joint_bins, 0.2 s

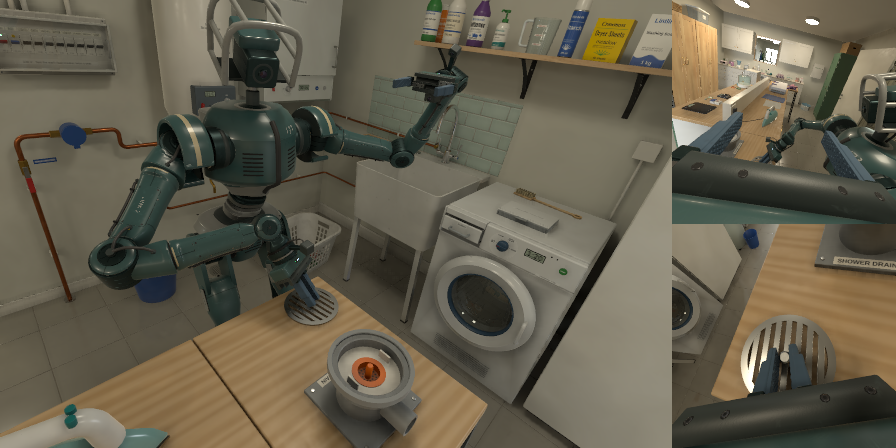R joints 49 45 -68 127 -145 74 49, 441 -96 25, 54 28 -79, 45 -89 0, 15. L joints 70 53 -9 92 -42 85 -26, 389 249 499, 6 -100 -7, -100 -6 -1, 110. Torso joints 419. Base. Camera 906 -549 595, -59 65 -48, 69 72 11

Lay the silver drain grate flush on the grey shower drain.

137 127 135 126 141 135 125 0 128 128 128 128 128 128 128 255 128 128 128 128
